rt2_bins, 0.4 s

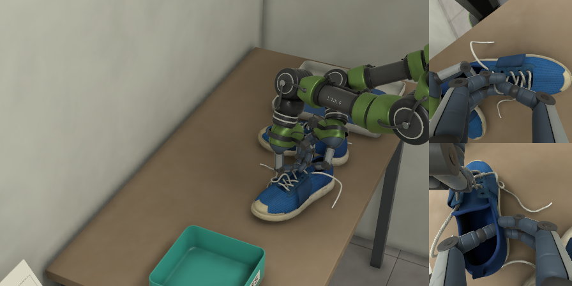R 484 17 55, 37 56 -74, 83 -56 0, 0, tips 0 -10 128, 12 5 129, -12 10 131. L 475 86 100, -30 -16 -94, 48 83 -30, 0, tips 0 2 128, 12 -1 130, -12 -3 132. Base. Camera 22 1438 1213, 37 -72 -59, -89 -45 -1

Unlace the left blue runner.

0 128 128 128 128 128 128 254 128 128 128 128 128 128 128 128 128 137 129 129 128 129 128 255 128 128 128 128 128 128 128 128 128 128 128 128
